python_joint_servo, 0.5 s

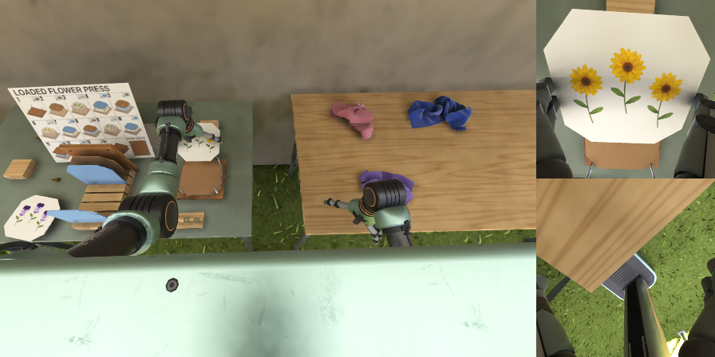R joints -22 14 121 13 -99 139, 300 -285 95, 0 -1 -100, -67 -74 1, 126, tips 0 -98 130, 12 96 133, -12 96 132. L joints 30 2 62 2 -77 88, 636 254 104, 26 0 -97, -2 -100 0, 126, tips 0 87 138, 12 -86 139, -12 -86 139. Torso joints 862. Base. Camera 116 -3 803, 45 -1 -89, -3 -100 0
right.servo_j([-0.376, 0.248, 2.112, 0.225, -1.721, 2.429])
right.gripper.move(0.126)
right.move_thumb(0.000, -0.098, 0.130)
right.move_index(0.012, 0.096, 0.133)
right.move_middle(-0.012, 0.096, 0.132)
left.servo_j([0.524, 0.035, 1.086, 0.037, -1.346, 1.536])
left.gripper.move(0.126)
left.move_thumb(0.000, 0.087, 0.138)
left.move_index(0.012, -0.086, 0.139)
left.move_middle(-0.012, -0.086, 0.139)
torso.move(0.862)
base.move(0.000, 0.000, 0.000)

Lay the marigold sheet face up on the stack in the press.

right.servo_j([-0.377, 0.248, 2.113, 0.226, -1.721, 2.429])
right.move_index(0.012, 0.097, 0.132)
right.move_middle(-0.012, 0.097, 0.132)
left.servo_j([0.499, 0.039, 1.121, 0.041, -1.361, 1.536])
left.move_thumb(0.000, 0.075, 0.144)
left.move_index(0.012, -0.077, 0.143)
left.move_middle(-0.012, -0.078, 0.143)
